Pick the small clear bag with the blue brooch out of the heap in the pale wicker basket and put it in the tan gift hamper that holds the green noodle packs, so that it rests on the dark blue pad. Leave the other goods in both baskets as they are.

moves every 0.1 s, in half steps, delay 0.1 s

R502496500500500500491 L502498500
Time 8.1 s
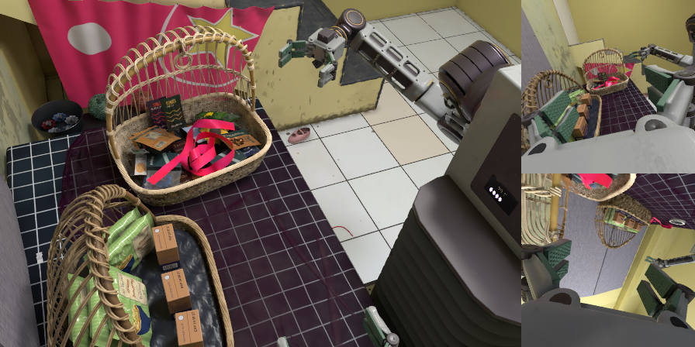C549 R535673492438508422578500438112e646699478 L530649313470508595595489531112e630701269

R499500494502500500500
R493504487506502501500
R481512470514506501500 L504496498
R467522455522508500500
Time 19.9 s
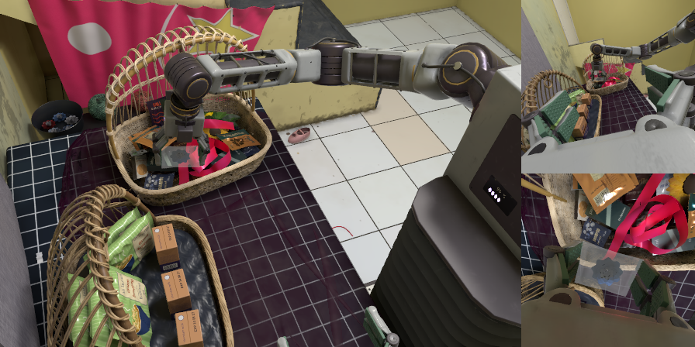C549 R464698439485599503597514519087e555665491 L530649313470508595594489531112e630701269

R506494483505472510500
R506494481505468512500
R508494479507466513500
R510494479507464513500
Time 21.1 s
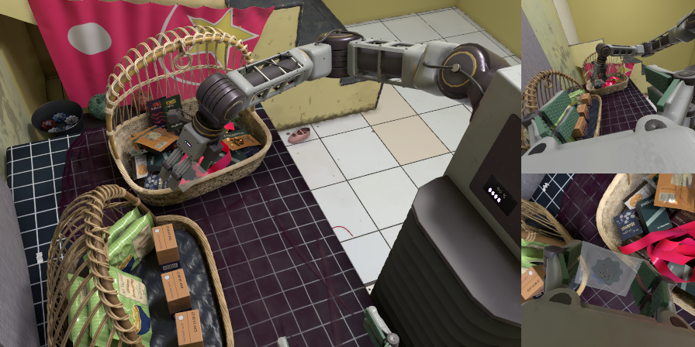C549 R469698425462593499557524579087e559662497 L530649313470508595594489531112e630701269

R519496438509466513500
R521496435510468515500
R523496431510468517500
R522496427508468519500
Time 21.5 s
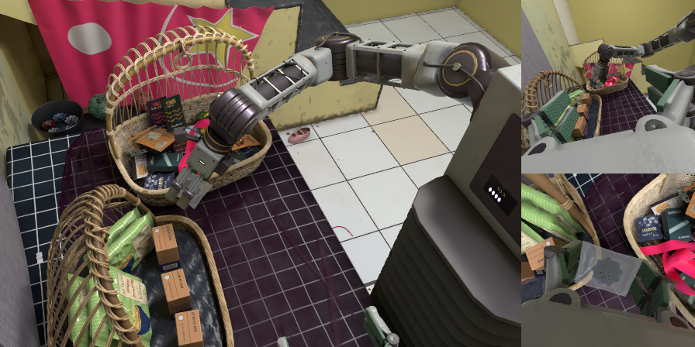C549 R472697413455589495533522592087e558664495 L530649313470508595594489531112e630701269

R522496425508468521500
R524498423507468523500
R526498419507470525500
R527498413507472525500
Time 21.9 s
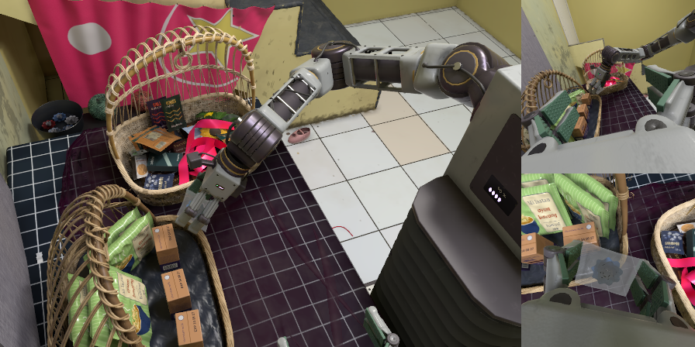C549 R476697398444582488508519598087e557668491 L530649313470508595594489531112e630701269

R526500409507474525500e484530462
R526502407507474527500e484530460
R523506411507474529500e488530459
R517510418507476527500
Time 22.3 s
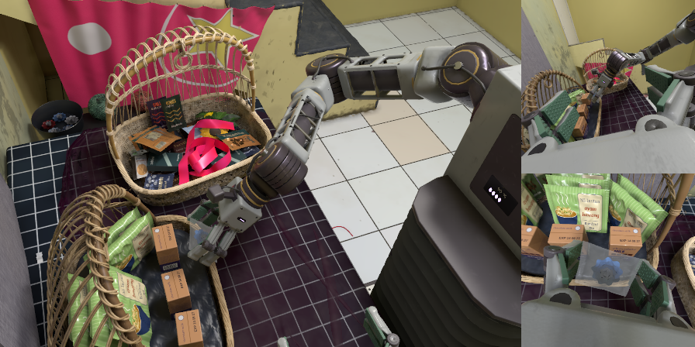C549 R482698379433572480485513598087e554673484 L530649313470508595594489531112e630701269

R509514433505480526500
R505516449504482522500
R503512470502486516500
R501508486501492508500
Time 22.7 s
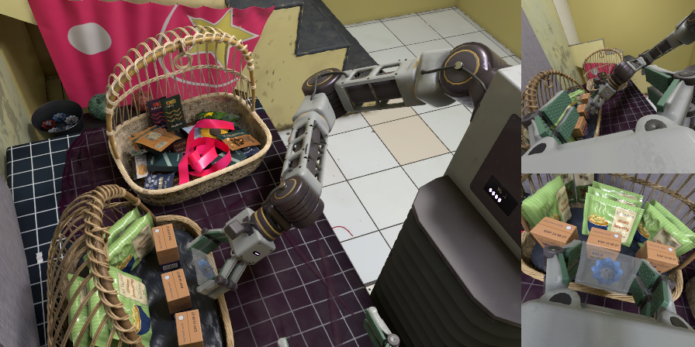C549 R484701364425560472469505595087e553679477 L530649313470508595594489531112e630701269

R500504496
R500500500500500502500
hold
hold
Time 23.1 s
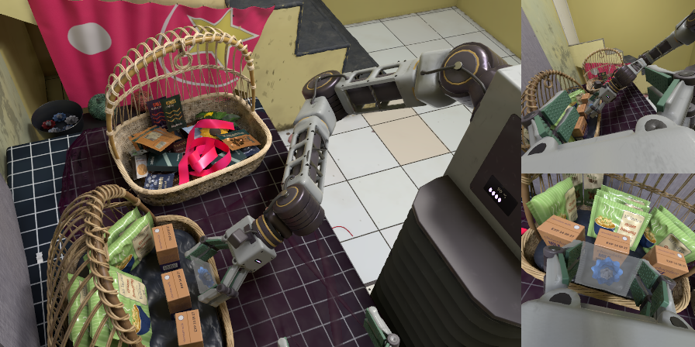C549 R484702362424557470465503594087e553680476 L530649313470508595594489531112e630701269

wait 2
R500498502
hold
R500498502
hold
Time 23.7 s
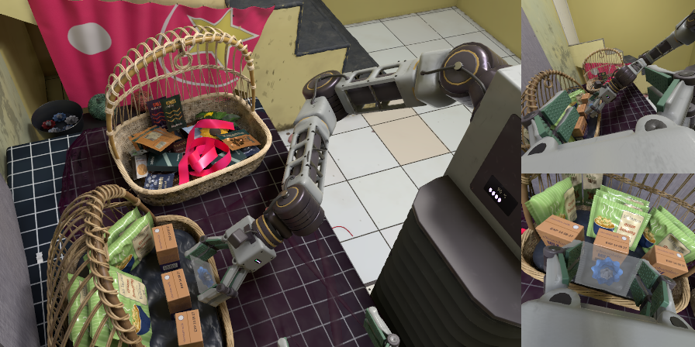C549 R483703362423557470465503594087e553680477 L530649313470508595594489531112e630701269

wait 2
R498502498500498500500
R494508497
R490516497500496500500
R490524497
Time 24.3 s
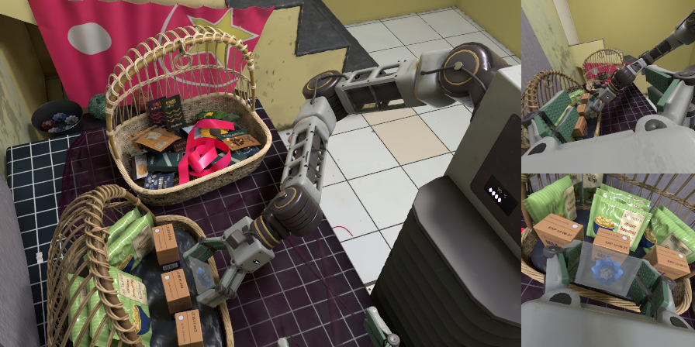C549 R483704362424557469465503593087e553680476 L530649313470508595594489531112e630701269

R492532497500498500500
R496532496
R498526500
R502518500
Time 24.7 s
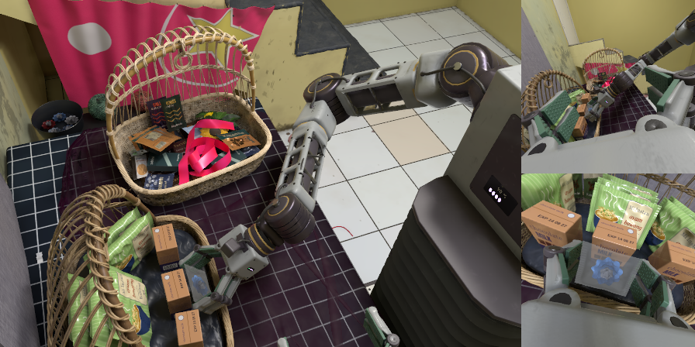C549 R480710361424557468463503593087e554682476 L530649313470508595594489531112e630701269

R502512500
R502506500e496498498
hold
R502498502
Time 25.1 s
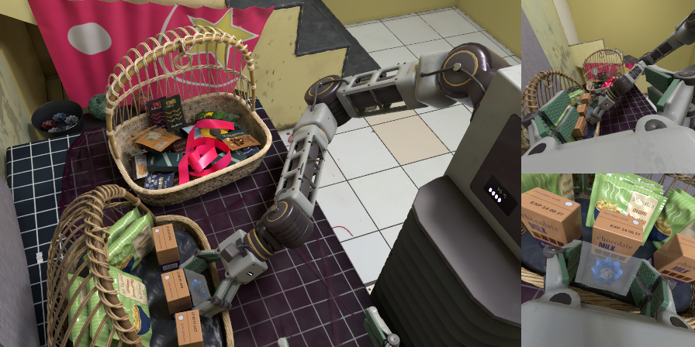C549 R480714361424557468463503593087e555683476 L530649313470508595594489531112e630701269

hold
hold
R502496500500500500512
hold
hold
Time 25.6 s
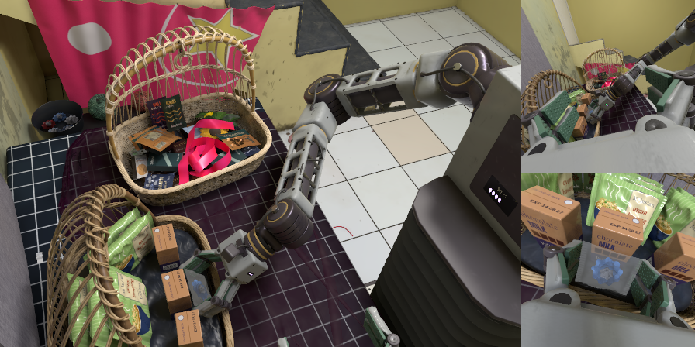C549 R480714361424557468463503593089e555682476 L530649313470508595594489531112e630701269

hold
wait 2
R506492501
R513488505
R521478510
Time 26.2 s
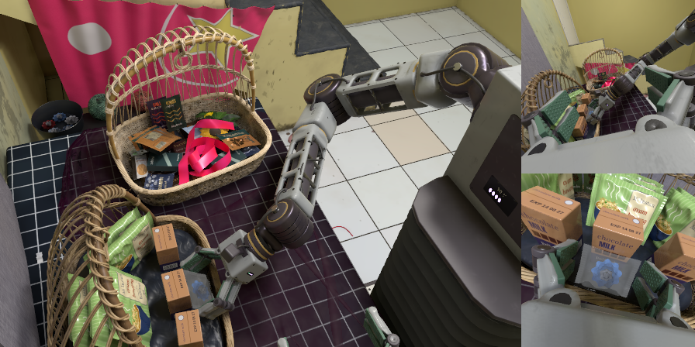C549 R481714361424557468463503593099e555682476 L530649313470508595594489531112e630701269

R532466515502500498500
R542448518505498491500
R550434519506498483500
R552426519510498477500
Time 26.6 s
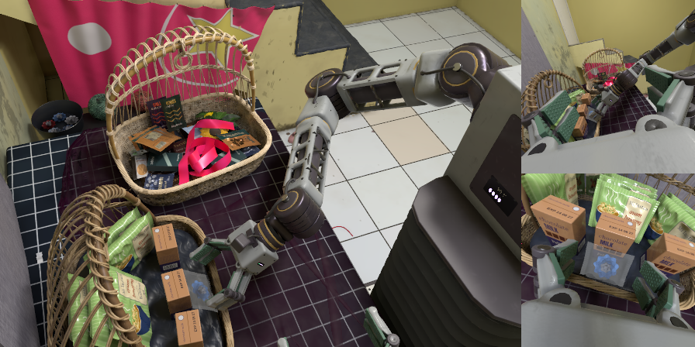C549 R487707364426559468463503593099e555680480 L530649313470508595595489531112e630701269

R552424519511498471500
R544432515511498473500e471470491
R533450511508500479500
R519470506505500487500 L502498500
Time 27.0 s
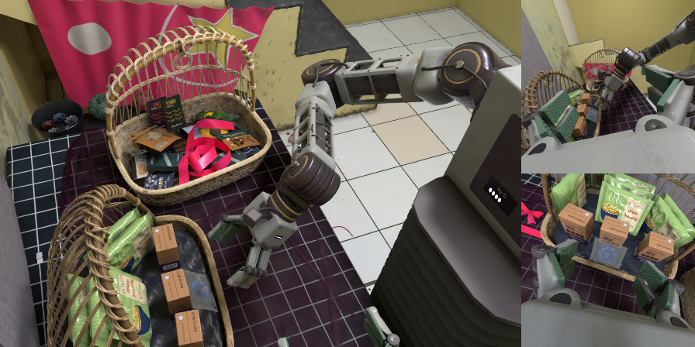C549 R497693368438573472462503592099e551673480 L530649313470508595594489531112e630701269

R508486503
hold
hold
hold
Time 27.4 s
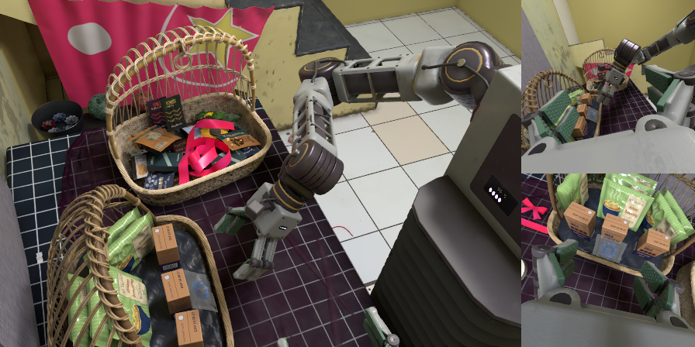C549 R499689369442577473462504592099e549672480 L530649313470508595595489531112e630701269

hold
hold
hold
hold
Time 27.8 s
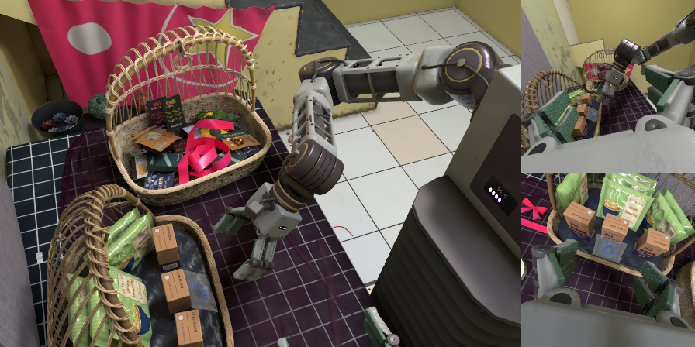C549 R499689369442577473462504592099e549672480 L530649313470508595594489531112e630701269

hold
hold
hold
hold
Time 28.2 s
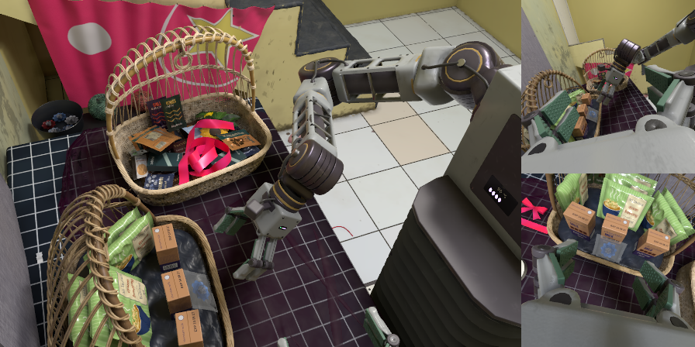C549 R499689369442577473462504592099e549672480 L530649313470508595594489531112e630701269

done
